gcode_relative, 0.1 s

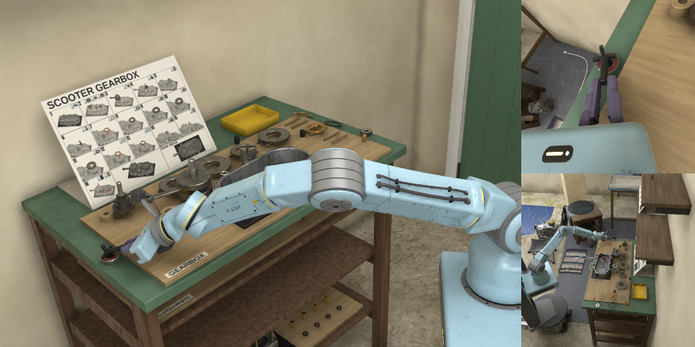R 860 98 48, 88 -2 -48, -3 -100 -1, 10. Camera 289 1115 847, 21 -84 -50, -98 -20 -8

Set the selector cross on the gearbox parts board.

G91 G1 X-9.5 Y7.2 Z-0.5 A0.0 B0.0 C0.0 S0.3
